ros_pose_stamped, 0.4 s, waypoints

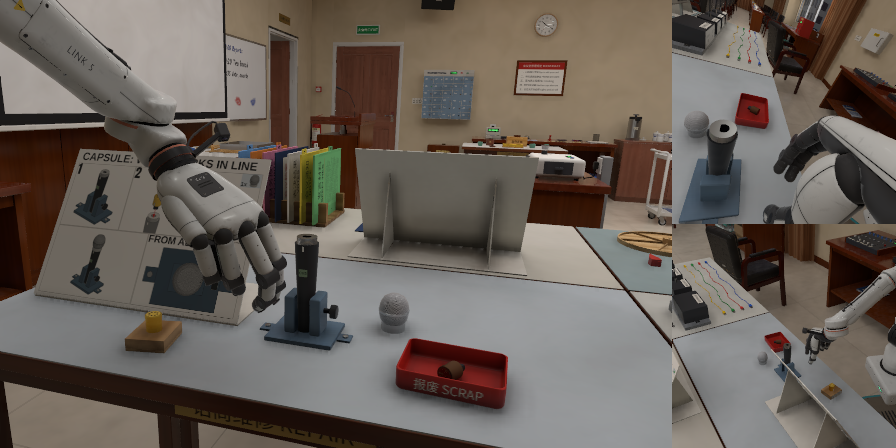R 510 20 104, 23 -5 -97, -13 -99 2, 44, tips 22 33 176, 34 99 179, 9 99 178, -14 57 94, -30 56 85. Camera 40 -477 364, 78 58 -23, 60 -80 3
pose: {position: {x: 0.5103, y: 0.0195, z: 0.1043}, orientation: {x: 0.991, y: -0.063, z: 0.119, w: 0.019}}
gripper: {position: 0.0442}
thumb: {thumb_x: 0.0216, thumb_y: 0.0334, thumb_z: 0.1765}
index: {index_x: 0.0337, index_y: 0.0990, index_z: 0.1785}
middle: {middle_x: 0.0095, middle_y: 0.0987, middle_z: 0.1780}
ring: {ring_x: -0.0142, ring_y: 0.0575, ring_z: 0.0936}
little: {little_x: -0.0305, little_y: 0.0556, little_z: 0.0848}

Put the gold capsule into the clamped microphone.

pose: {position: {x: 0.4469, y: 0.1688, z: 0.0983}, orientation: {x: 0.998, y: -0.062, z: 0.006, w: 0.006}}
gripper: {position: 0.0440}
thumb: {thumb_x: 0.0216, thumb_y: 0.0330, thumb_z: 0.1765}
middle: {middle_x: 0.0095, middle_y: 0.0988, middle_z: 0.1780}
ring: {ring_x: -0.0143, ring_y: 0.0576, ring_z: 0.0934}
little: {little_x: -0.0297, little_y: 0.0555, little_z: 0.0845}
